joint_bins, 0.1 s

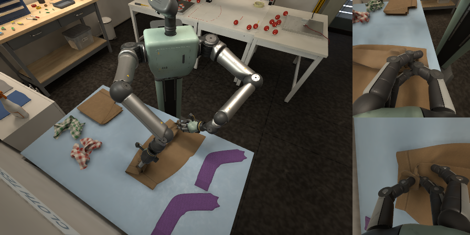R joints 98 12 -132 75 -80 3 7, 589 -278 873, 0 -51 -86, -81 51 -30, 0, tips 0 0 139, 23 49 147, 0 13 150, -23 50 147. L joints 79 35 -102 95 -48 46 110, 392 -2 925, -56 -67 -49, -71 69 -11, 0, tips 0 0 140, 23 14 139, 0 -13 150, -23 11 140. Torso joints 751. Base. Camera 996 -150 1824, -59 12 -80, 19 98 0

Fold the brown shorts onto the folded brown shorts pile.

125 122 126 119 127 130 125 0 128 128 128 128 128 128 128 128 128 128 128 128 125 126 124 118 129 137 120 0 128 128 128 128 128 128 128 128 128 128 128 128 128 128 128 128
